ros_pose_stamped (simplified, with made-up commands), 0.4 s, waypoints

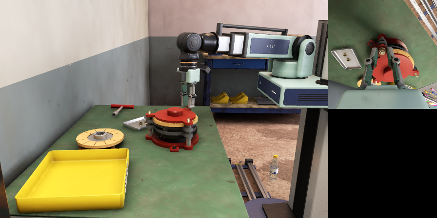R 514 274 115, 0 0 -100, -67 74 0, 24. Base. Camera 545 1320 401, 6 -96 -28, -100 -6 0
pose: {position: {x: 0.5144, y: 0.2740, z: 0.1150}, orientation: {x: 0.359, y: -0.933, z: -0.002, w: 0.002}}
gripper: {position: 0.0236}
base: {forward: 0.0000, left: 0.0000, turn_left: 0.000}

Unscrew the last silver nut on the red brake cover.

pose: {position: {x: 0.5143, y: 0.2741, z: 0.1150}, orientation: {x: 0.352, y: -0.936, z: -0.002, w: 0.001}}
gripper: {position: 0.0000}
base: {forward: 0.0000, left: 0.0001, turn_left: 0.000}
